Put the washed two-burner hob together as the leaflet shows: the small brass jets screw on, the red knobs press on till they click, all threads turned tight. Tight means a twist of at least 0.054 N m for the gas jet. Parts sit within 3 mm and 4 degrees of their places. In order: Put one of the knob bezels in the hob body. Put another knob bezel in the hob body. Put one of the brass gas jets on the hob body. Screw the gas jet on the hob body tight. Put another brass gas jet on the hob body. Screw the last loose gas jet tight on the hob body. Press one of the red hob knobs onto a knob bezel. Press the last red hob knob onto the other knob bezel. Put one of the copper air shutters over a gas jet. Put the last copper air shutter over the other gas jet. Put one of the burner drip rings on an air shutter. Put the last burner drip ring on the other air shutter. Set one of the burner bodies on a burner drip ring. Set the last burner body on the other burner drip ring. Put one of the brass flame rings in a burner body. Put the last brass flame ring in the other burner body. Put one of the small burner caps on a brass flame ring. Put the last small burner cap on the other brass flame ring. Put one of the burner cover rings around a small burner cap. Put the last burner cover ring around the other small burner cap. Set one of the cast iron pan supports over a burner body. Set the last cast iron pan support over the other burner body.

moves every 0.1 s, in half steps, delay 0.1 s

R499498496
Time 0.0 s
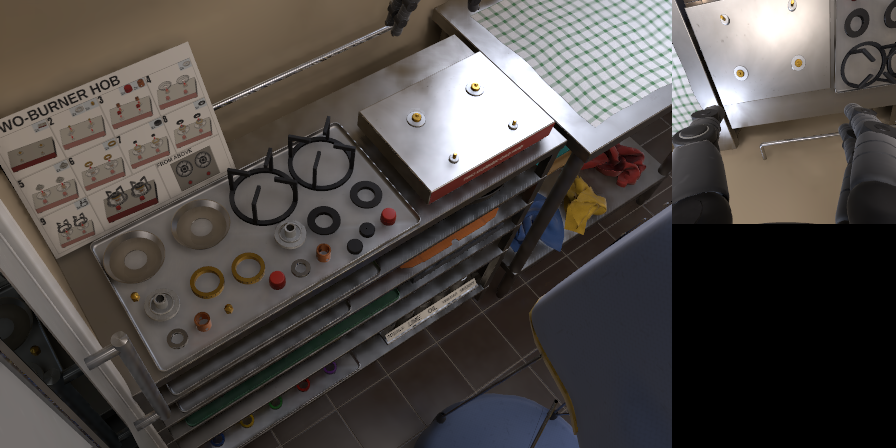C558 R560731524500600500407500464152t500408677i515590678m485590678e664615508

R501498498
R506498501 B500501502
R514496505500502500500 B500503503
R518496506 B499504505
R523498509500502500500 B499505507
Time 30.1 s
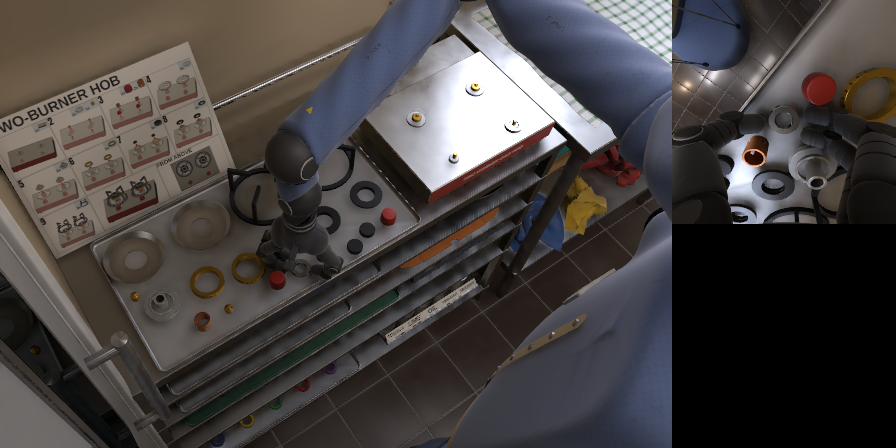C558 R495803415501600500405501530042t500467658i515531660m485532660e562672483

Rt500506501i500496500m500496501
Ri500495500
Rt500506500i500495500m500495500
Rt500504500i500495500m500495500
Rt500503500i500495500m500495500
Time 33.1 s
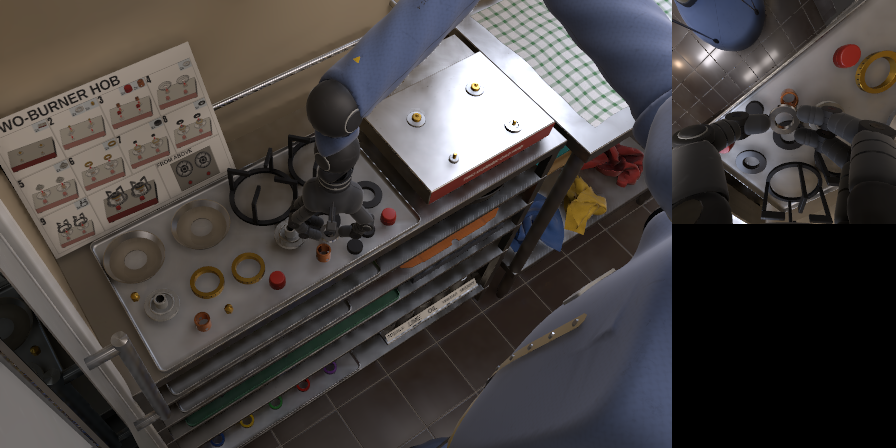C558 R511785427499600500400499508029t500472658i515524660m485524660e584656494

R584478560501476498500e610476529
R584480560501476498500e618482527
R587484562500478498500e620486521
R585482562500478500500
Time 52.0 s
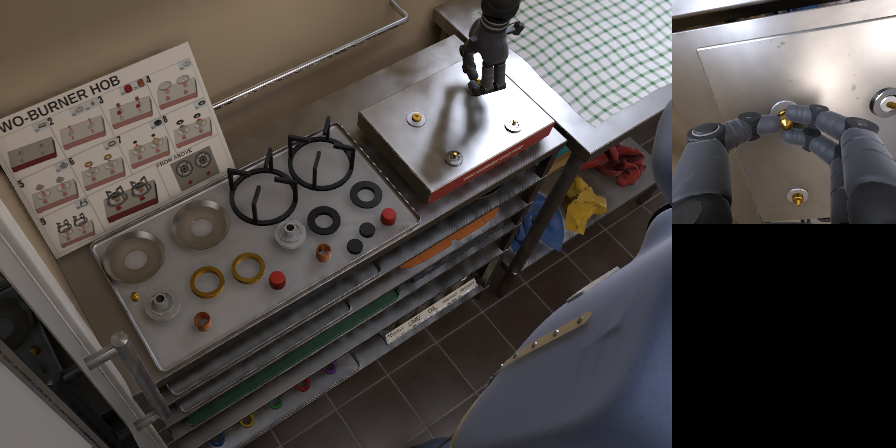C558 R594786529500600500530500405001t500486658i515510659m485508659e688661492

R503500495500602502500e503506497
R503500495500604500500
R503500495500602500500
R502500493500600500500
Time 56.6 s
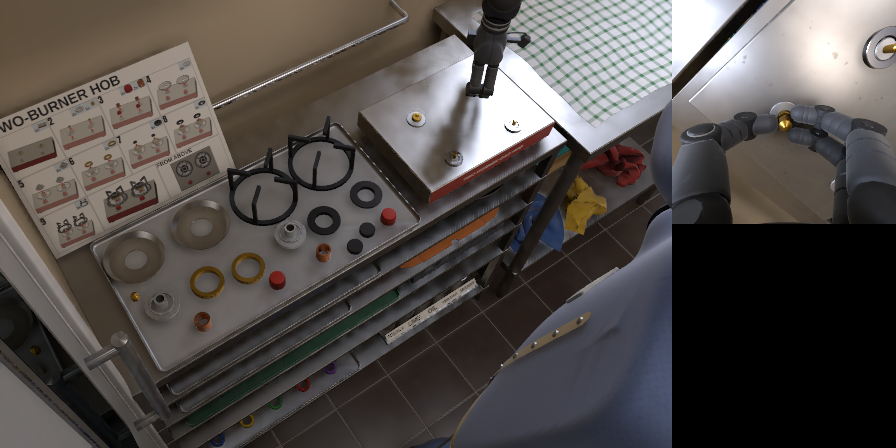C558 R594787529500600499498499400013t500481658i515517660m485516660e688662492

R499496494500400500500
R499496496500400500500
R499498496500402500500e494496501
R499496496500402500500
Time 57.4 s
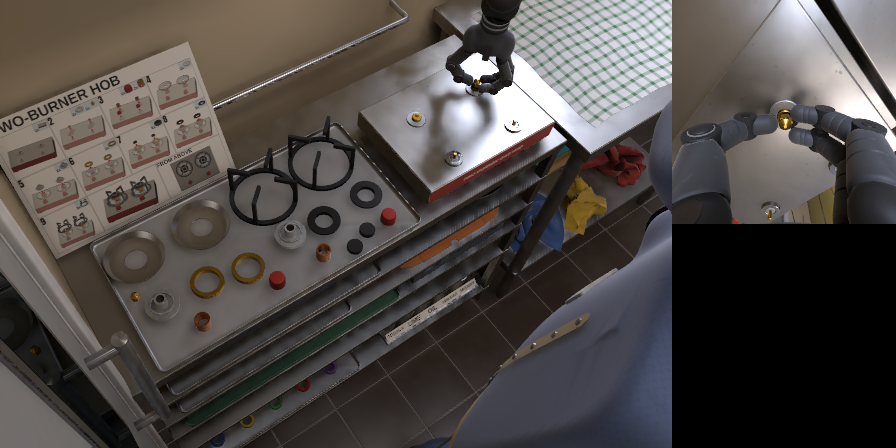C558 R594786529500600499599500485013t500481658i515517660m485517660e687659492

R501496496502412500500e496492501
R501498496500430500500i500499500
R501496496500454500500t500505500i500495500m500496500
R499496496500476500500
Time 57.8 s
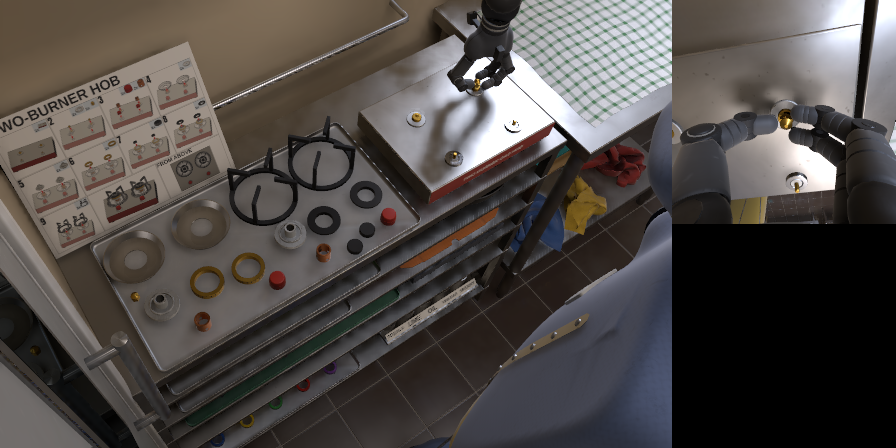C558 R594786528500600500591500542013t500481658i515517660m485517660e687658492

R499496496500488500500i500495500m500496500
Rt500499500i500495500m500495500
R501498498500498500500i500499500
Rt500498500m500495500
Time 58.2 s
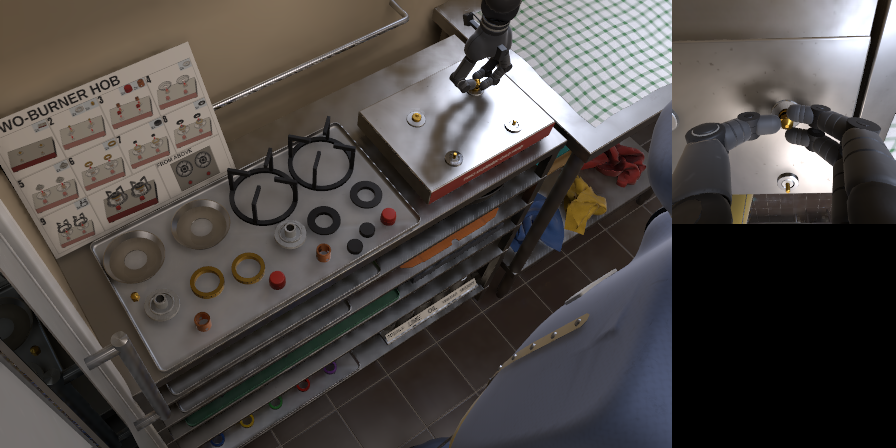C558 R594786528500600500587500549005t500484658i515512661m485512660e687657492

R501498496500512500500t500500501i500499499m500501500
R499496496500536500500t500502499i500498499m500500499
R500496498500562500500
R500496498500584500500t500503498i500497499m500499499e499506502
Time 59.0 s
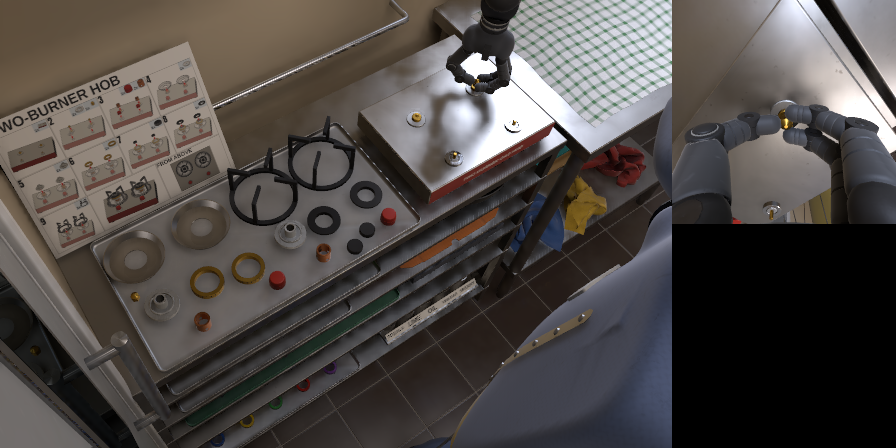C558 R594786529500600499597500475002t500485658i515510660m485510659e687659493

R501498498500600500500
R501496498500602500500
R501498498500602500500e500508500
R503498497502602500500
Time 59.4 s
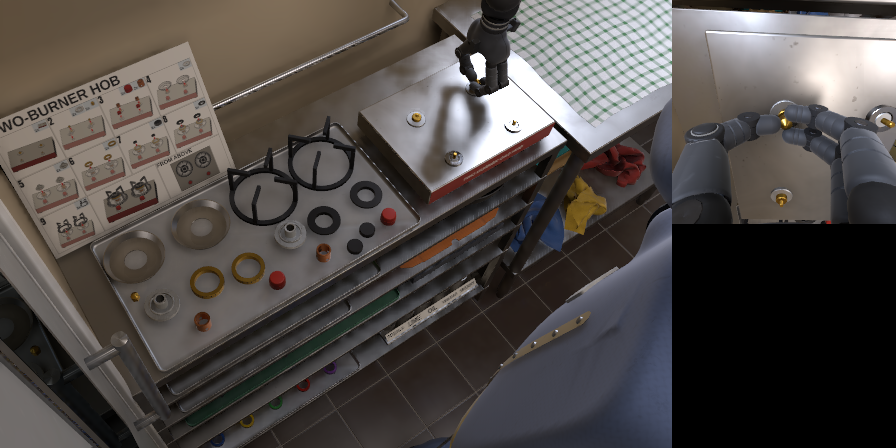C558 R594786529500600499546499411002t500485658i515510660m485509659e688661492

R503496497502600500500
R503496495500600500500e502506500
R503498495500602500500
R503498495500600500500
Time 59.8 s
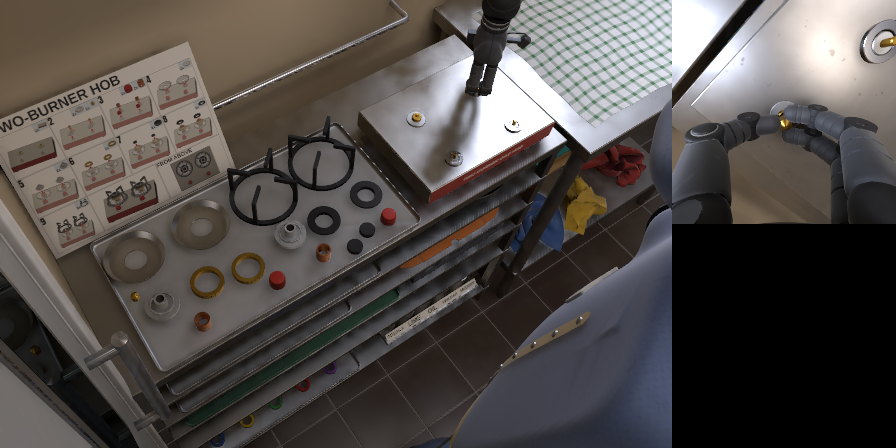C558 R594786529500600500475500403001t500485658i515509659m485509659e689662492

R502498493500598502500
R502498493500598502500
R502496493500598500500e500504502
R501496494500596500500
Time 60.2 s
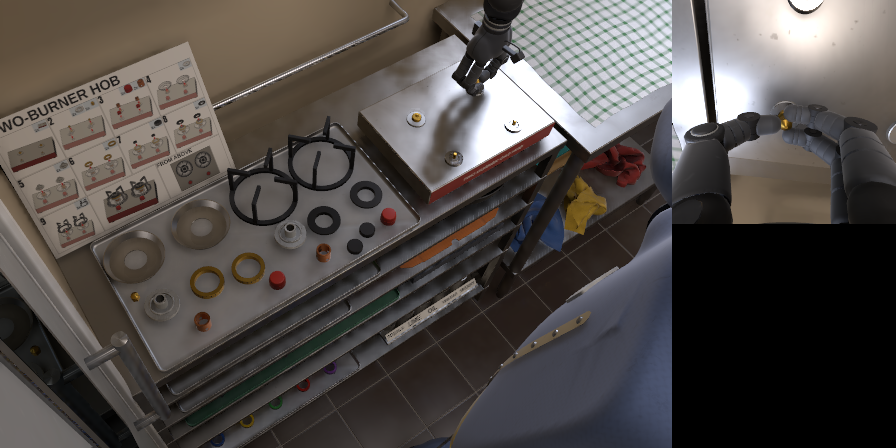C558 R595786529499600500417499444001t500485658i515509659m485509659e690664491

R501498494500596500500
R501498494500596500500e499506502
R501496494500596500500
R499496494500596500500
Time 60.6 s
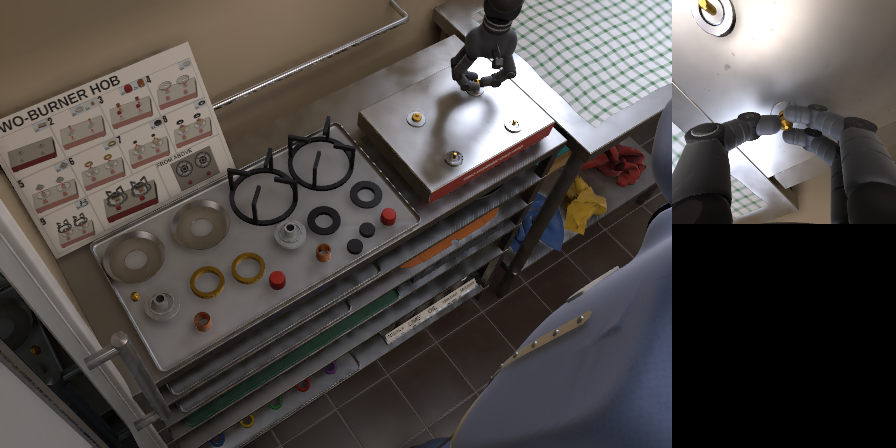C558 R595787529500600500400500502001t500486657i515509659m485509659e690665491

R499498494500596500500
R499498494500598500500e500506500
R499496494502598500500
R499496494500598500500t500504499i500498500m500497499
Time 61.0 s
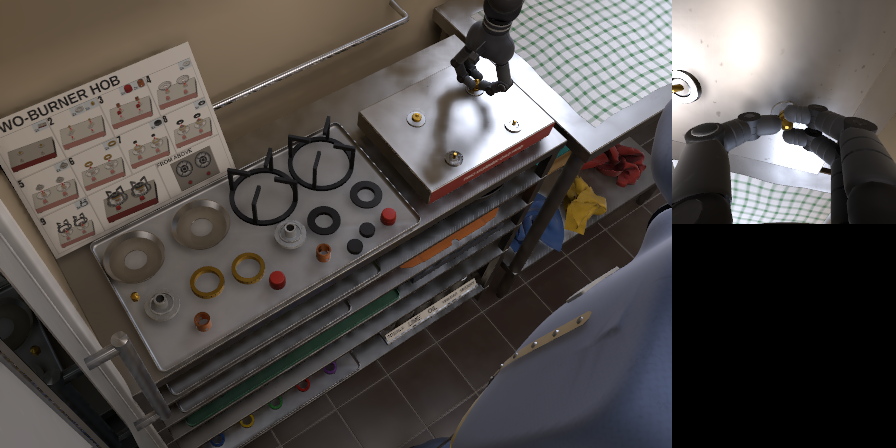C558 R595787528500600500432500573001t500486657i515509659m485509659e690666491

R497498495500596500500e498504500
R499498496500586500500
R499498496500570500500
R499498496500544500500t500504498i500496499m500496498
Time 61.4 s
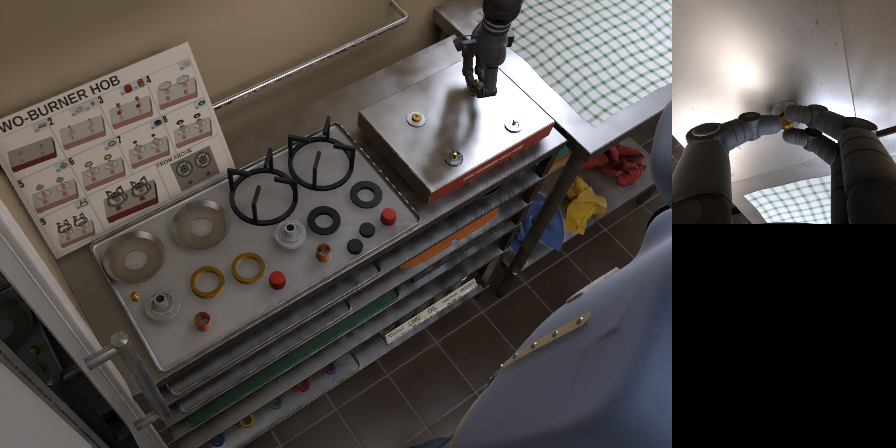C558 R594786528500600500484500599001t500486658i515509660m485509659e690667491

R500498498500520500500
hold
hold
R501498496502496500500t500503499i500498499m500497499
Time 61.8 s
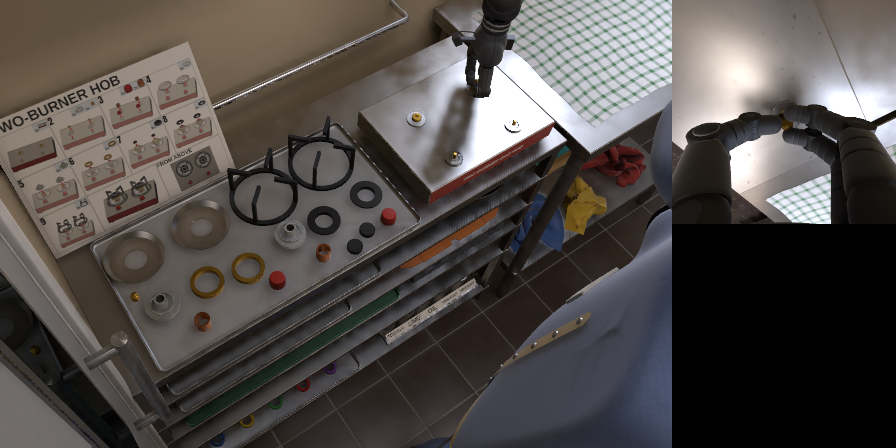C558 R594786528500600499505501600000t500486658i515509660m485509659e690668491

Rt500501500i500499500m500499500
R501498498500494500500t500499500i500501500m500501500
R501498498500490500500t500497500i500502500m500502500
R501498498500472500500t500496500i500504500m500504500
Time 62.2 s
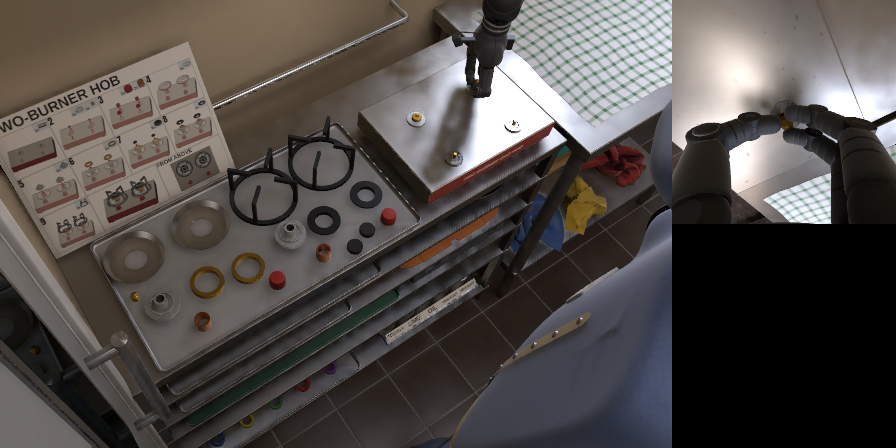C558 R594786528500600500502500600002t500485658i515510660m485510659e690668491

R501498498500452500500t500496500i500505500m500505500
R501496498500430500500m500505500e495492503
R501496498500412500500t500499500i500503500m500503500
R500494498500402500500t500501500m500501500
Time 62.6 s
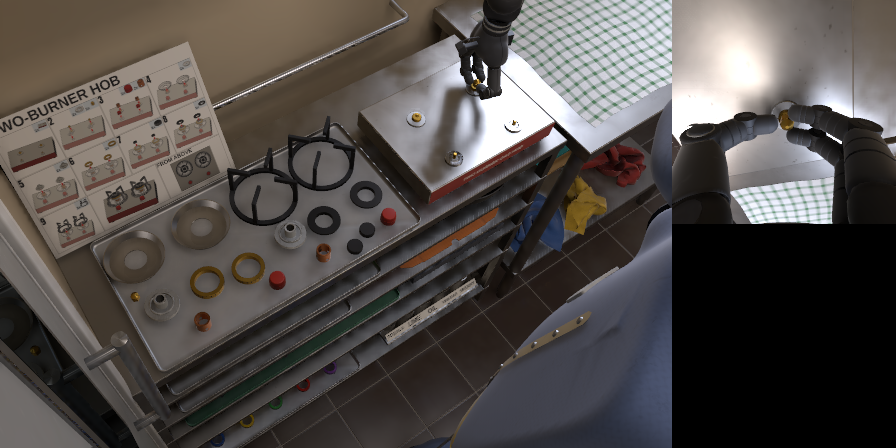C558 R595786528500600500463500593011t500481658i515514660m485515659e690667491

R501498498500400500500t500501500i500503500m500501500
R501496498500402500500i500502500e497494503
R502498500502402500500
R500496500502402500500m500501500
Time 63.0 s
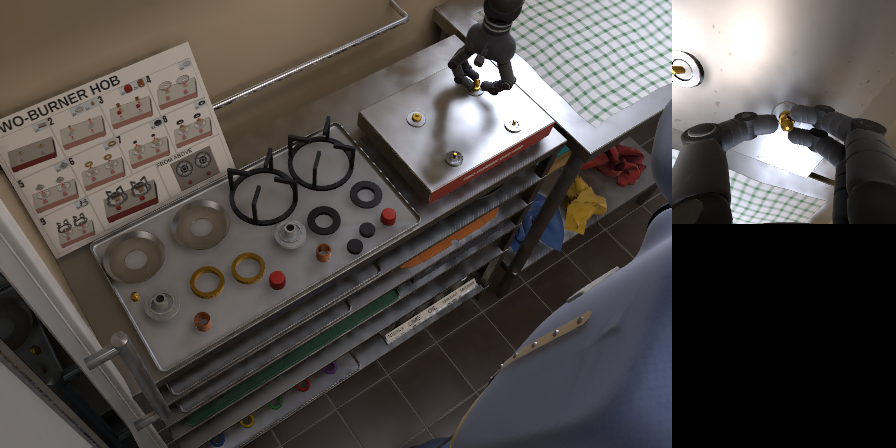C558 R595787528500600499411500545012t500482658i515517660m485516659e690666491

R500496498500402500500
R500496498500402500500m500501501e497494503
R500496500500400500500
R498496500502402500500
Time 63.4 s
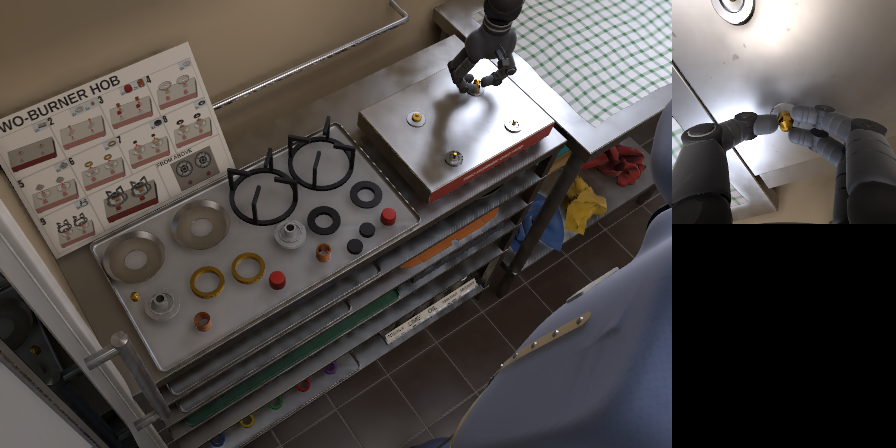C558 R595787529500600500403500475012t500482658i515517660m485517660e690665491

R498496499502402500500e494494501
R499496496500402500500
R498496499500400500500
R500498498500402498500
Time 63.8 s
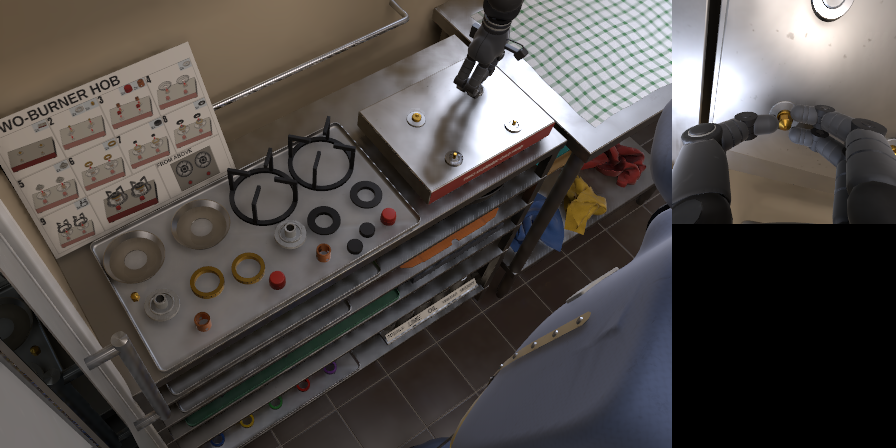C558 R595786529499600500436499423012t500482658i515517660m485517660e690663492

R497498497502402500500t500499501e490492502
R497496495502402500500
R497494497500400500500
R499496496500400500500
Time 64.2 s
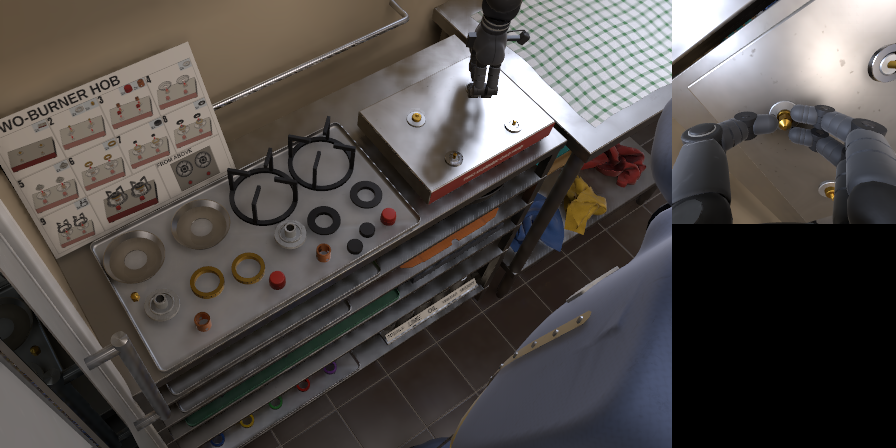C558 R594787529500600500512500401013t500481659i515517660m485517660e689662492

R499498496500402500500e492496502
R499498494502402500500
R497496497502400500500
R499494496500400500500e497490503
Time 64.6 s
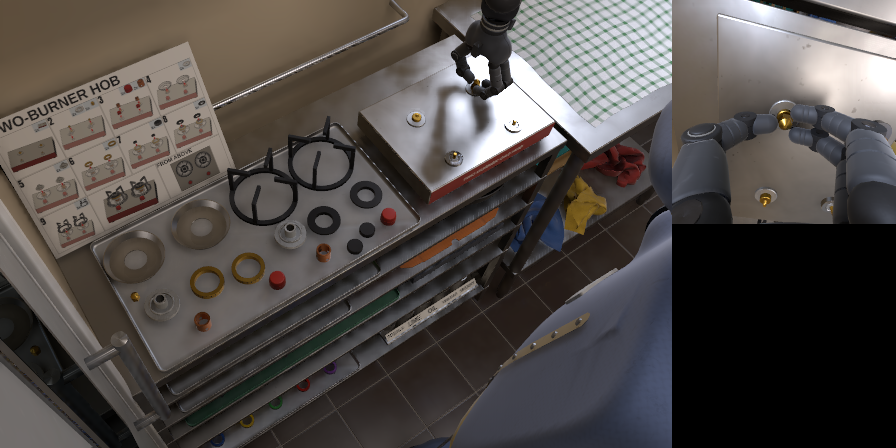C558 R594787529500600500568500427014t500481659i515517660m485517660e688661492

R499496496500402500500
R499496494500404500500
R502500493500400500500e498494500
R501494496500412500500
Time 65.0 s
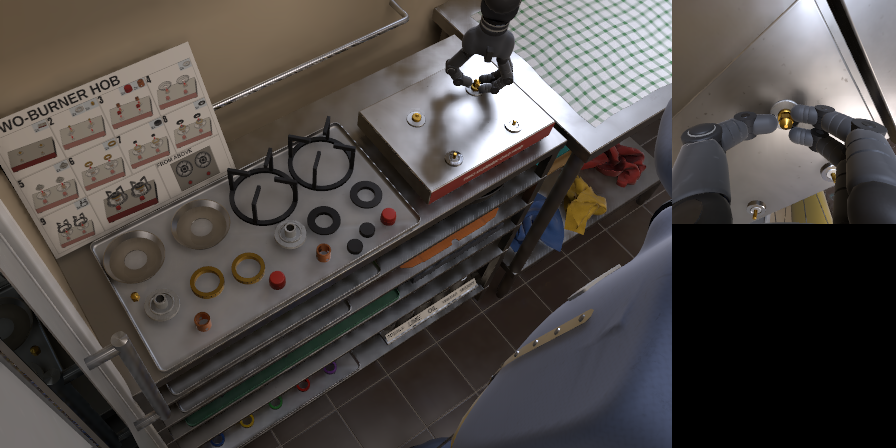C558 R594787528500600499600500498014t500481659i515517660m485517660e687659493

R501496496502430500500t500501500i500499500m500499500
R499496496500454500500t500506500i500495500m500495500
R501496498500474500500
R500496498500488500500i500498500m500495500
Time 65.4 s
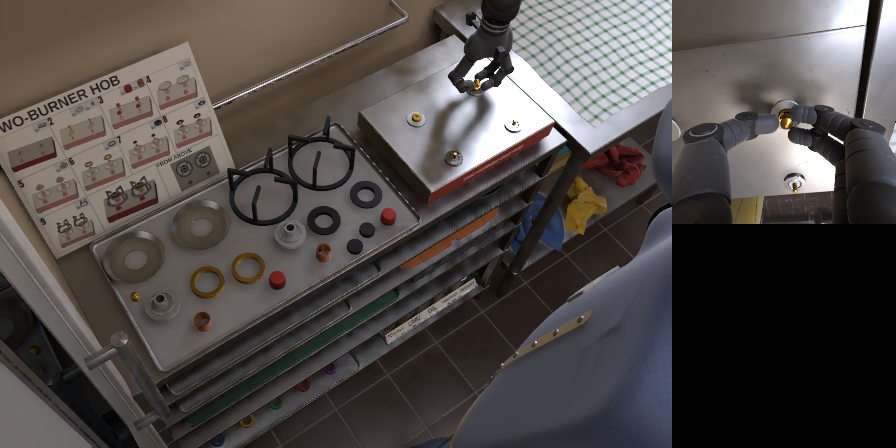C558 R594787528500600500590500543009t500484659i515515660m485515660e687658493

Rt500499499i500501499m500494499
R501496496500498500500m500495500
Rt500501499i500499500m500500499
R500496498500512500500t500503498i500497499m500500499
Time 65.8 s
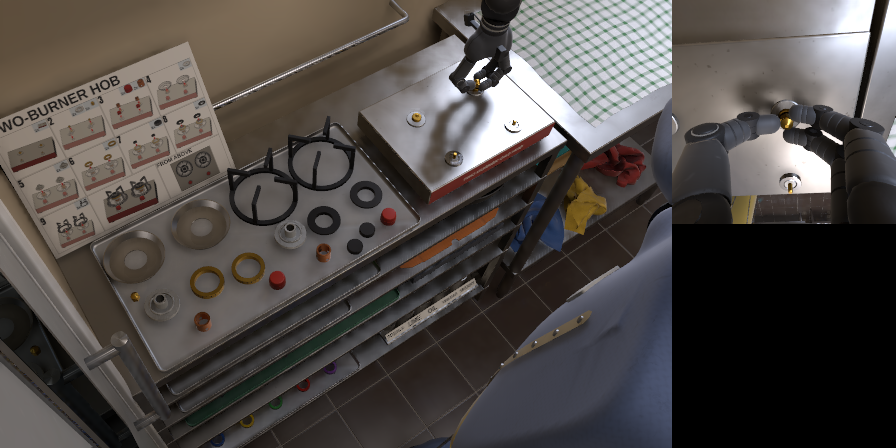C558 R594787528500600500589500546006t500484659i515515660m485509660e687658493

R500496498500536500500t500505498i500495499m500499498
R500496498500562500500i500496499
R500496498502584500500e498506500
R502496500502596500500t500504498
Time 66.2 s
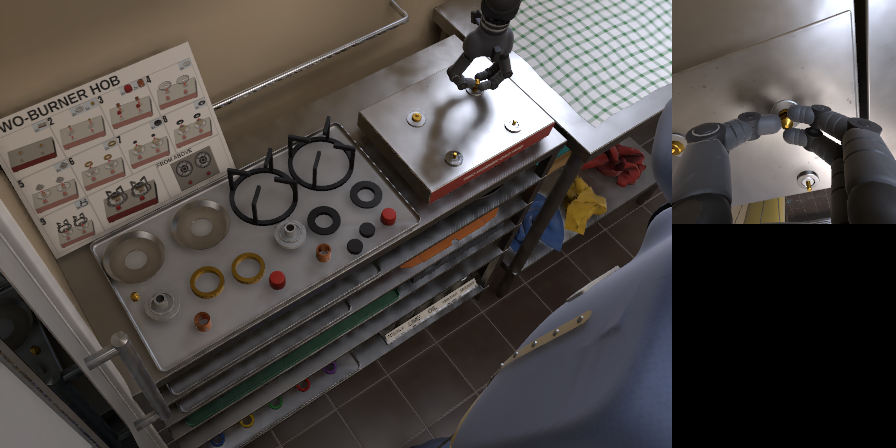C558 R594787528500600499599500516003t500486658i515513660m485510659e687659492

R502496500500600500500i500497498m500498499
R502496500500602500500e502508501
R501498498500602500500
R503498497500600500500t500505497
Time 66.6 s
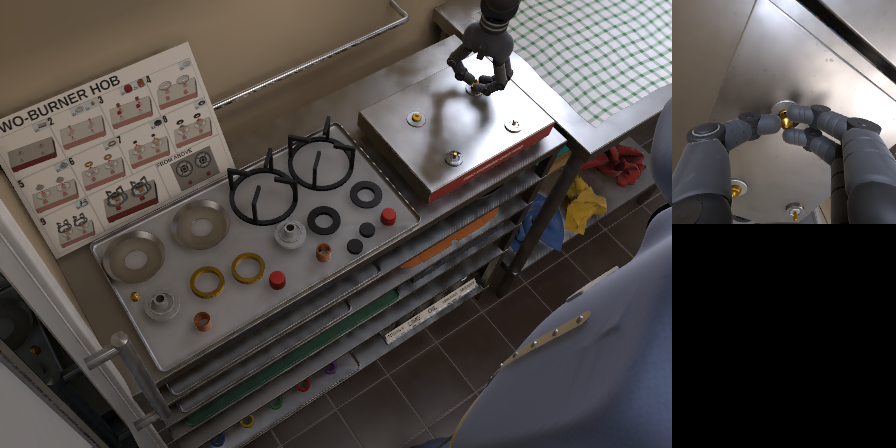C558 R594786529500600500584500446002t500486659i515512659m485509659e687660492

R503498497500600502500
R503496497500600502500i500498500m500498500
R503496495500602500500
R503498495500600500500
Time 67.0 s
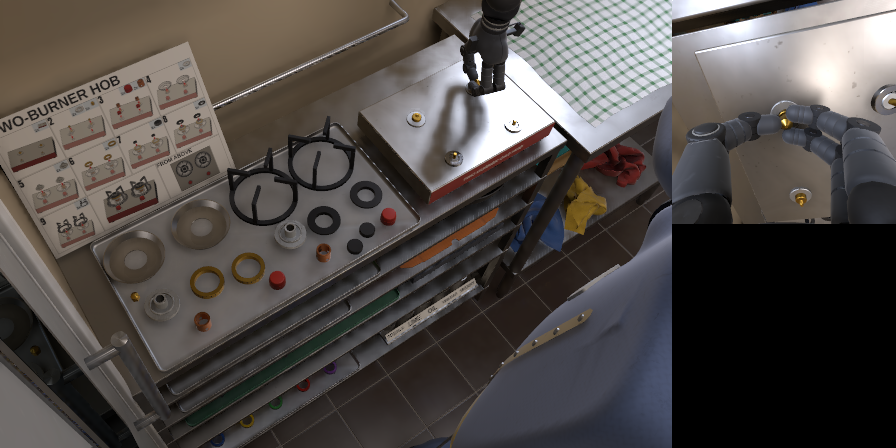C558 R594787529499600500536500407002t500486659i515511659m485509659e689662492

R503498495500600500500
R502496493500600500500e500494502
R504498493500600500500
R502496493500600500500
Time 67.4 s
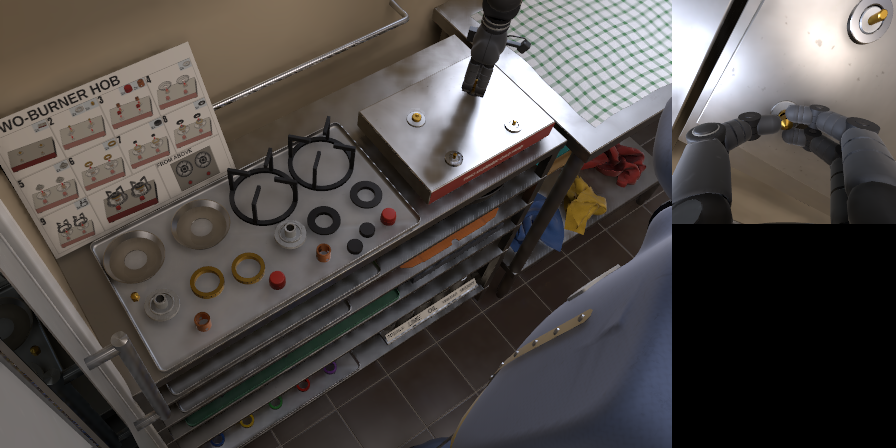C558 R595787530500600500456500410001t500486659i515511659m485509659e689663492

R502496491500600500500
R502498491500602500500e502504500
R500496492500602500500
R500496492500600500500
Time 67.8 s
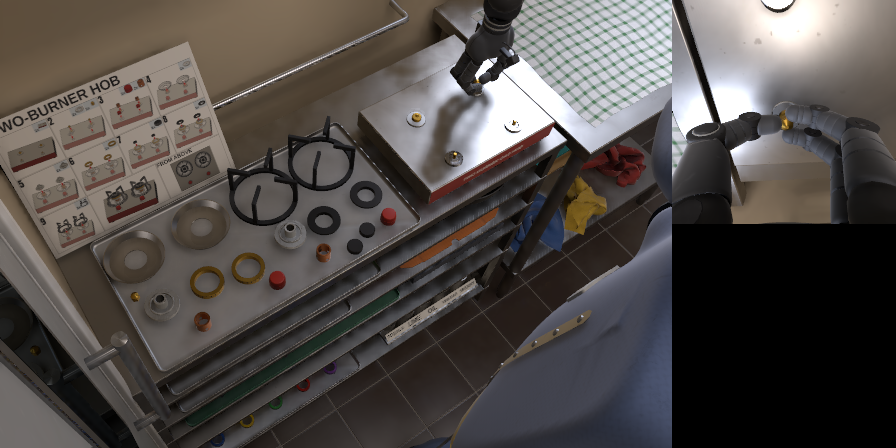C558 R595787529500600500407500463001t500486658i515511659m485509659e690664491

R500496492500600500500
R498496492500600500500e500506500
R498496492500600500500e498504500
R499496494500600500500e497504503
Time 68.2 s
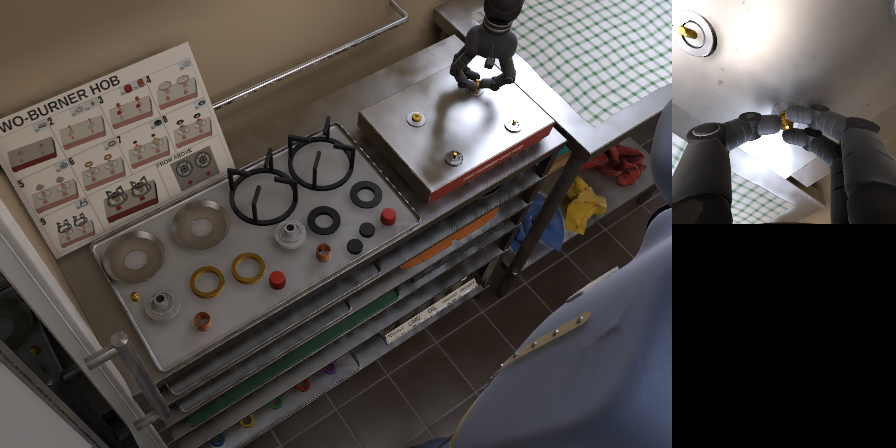C558 R595787529500600500403500525001t500486658i515511659m485509659e690665491

R497496495500600500500
R497496495500602500500t500505497i500498499m500497498
R497496495500602500500
R497496497502596500500e498504500
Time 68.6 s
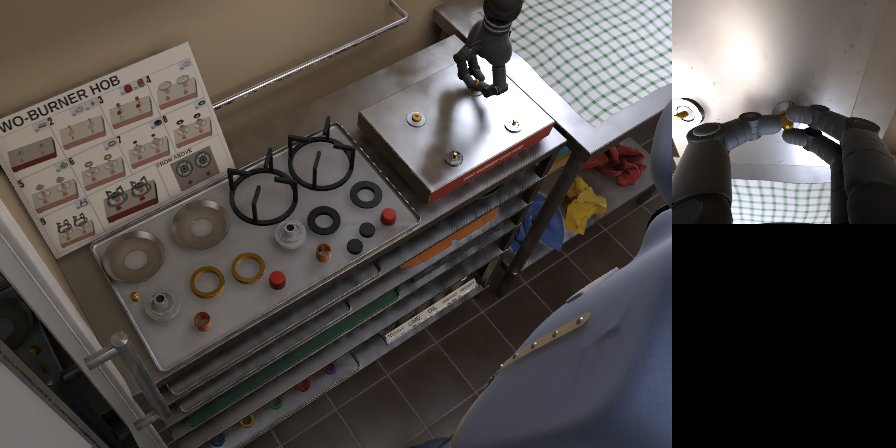C558 R595787528500600499453501588001t500487658i515511660m485509659e690666491

R497496497502578500500
R499496496500556500500
R500496498500530502500
hold
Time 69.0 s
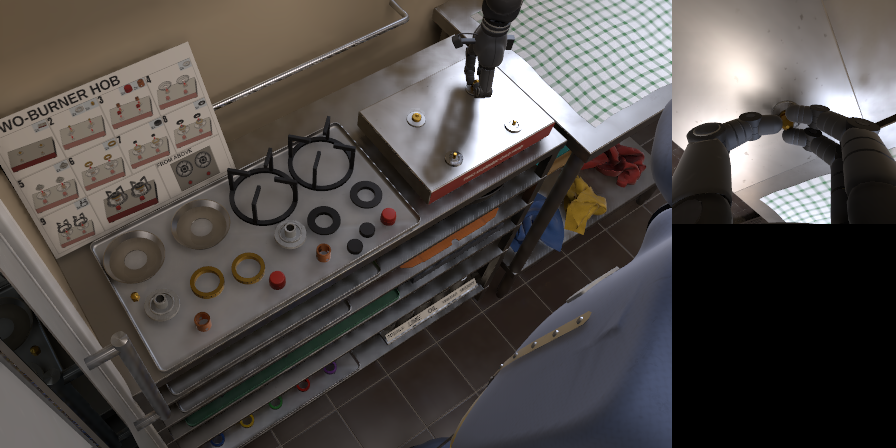C558 R594787528500600500499500600001t500487658i515511659m485509659e690667491

R501496498500500500500
hold
Rt500503498m500498499
Rt500501500i500499500m500499500
R500496498500498500500t500499500i500501500m500501500
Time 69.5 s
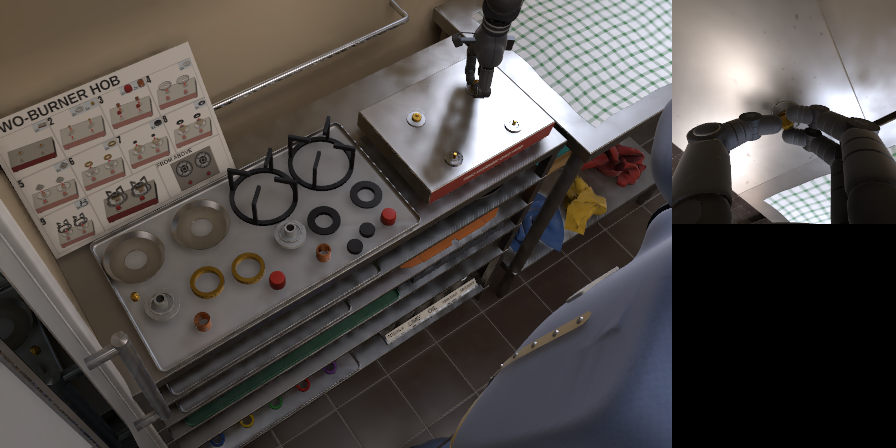C558 R594787528500600500503500600001t500486658i515511659m485509659e691667491

R501496498500494500500t500498500i500503500m500503500
R501496498500488500500t500496500i500505500m500504500
R501496498500470500500m500505500
R499496496500448500500t500497499i500504500
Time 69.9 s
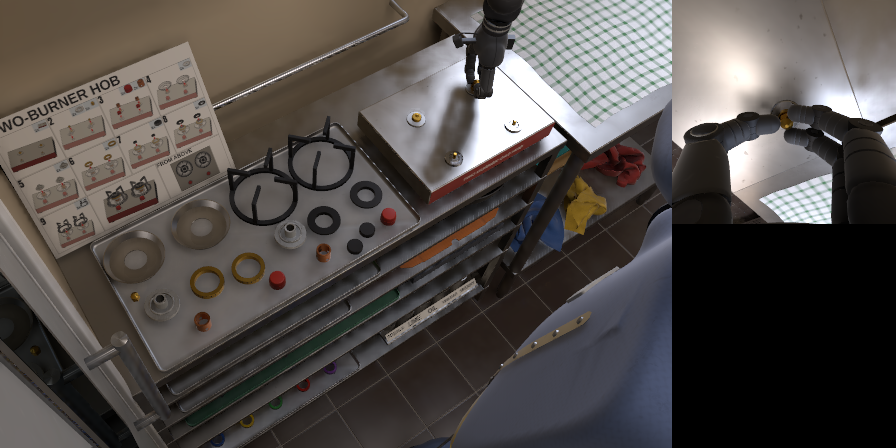C558 R595787528500600500497500600007t500483659i515514659m485512659e691667491

R501496496500424500500i500502500m500504500e497494503
R501496498500410500500m500503501
R500496500500402500500
R502496500502402500500t500500501
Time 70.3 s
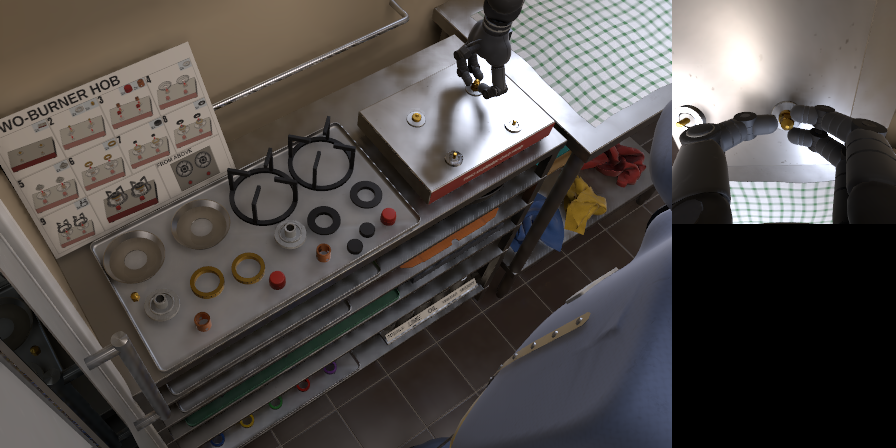C558 R595787528500600500443500582012t500481658i515517660m485516659e691666491

R501496498502402500500e497494503
R501496498500402500500
R500496498500400500500
R500498500500402500500e495496505
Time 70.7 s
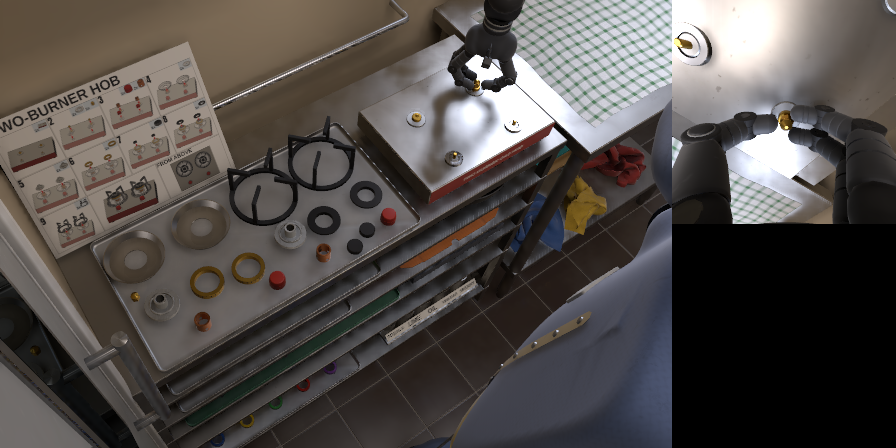C558 R595787528499600500403500524013t500481659i515517660m485516660e691665491

R500496500502402500500
R498496500502400500500
R500496498500400498500
R500496498500400498500e488492503
